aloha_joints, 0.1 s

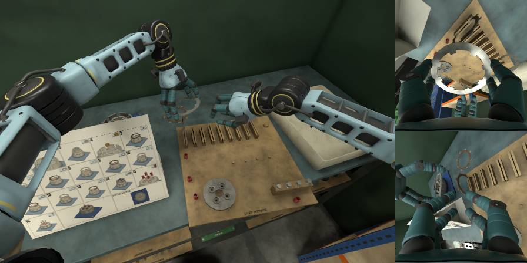R joints 77 37 -81 99 -100 45 -22, 548 21 242, 34 65 -68, 2 -73 -69, 15, tips 19 -15 131, 19 16 131, -19 16 131, -19 -15 131. L joints 84 26 -77 56 -81 93 5, 583 141 229, -13 -32 -94, 91 -42 2, 99, tips 19 58 132, 19 -58 132, -19 -59 132, -19 58 132. Torso joints 748. Base. Head 10 50. Camera 132 14 644, 64 11 -76, 17 -98 0
[1.460, 0.455, -1.337, 0.970, -1.407, 1.618, 0.079, 0.89, 0.019, 0.058, 0.132, 0.019, -0.058, 0.132, -0.019, -0.059, 0.132, -0.019, 0.058, 0.132, 1.335, 0.639, -1.415, 1.736, -1.745, 0.790, -0.375, 0.13, 0.019, -0.015, 0.131, 0.019, 0.016, 0.131, -0.019, 0.016, 0.131, -0.019, -0.015, 0.131, 0.748, 0.000, 0.000, 0.000, 0.175, 0.866]

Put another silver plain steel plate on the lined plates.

[1.465, 0.572, -1.361, 1.008, -1.456, 1.639, -0.045, 0.76, 0.019, 0.048, 0.134, 0.019, -0.042, 0.135, -0.019, -0.042, 0.135, -0.019, 0.042, 0.134, 1.451, 0.302, -1.559, 1.509, -1.913, 0.993, -0.392, 0.14, 0.019, -0.015, 0.131, 0.019, 0.016, 0.131, -0.019, 0.016, 0.131, -0.019, -0.016, 0.131, 0.748, 0.000, 0.000, 0.000, 0.175, 0.866]
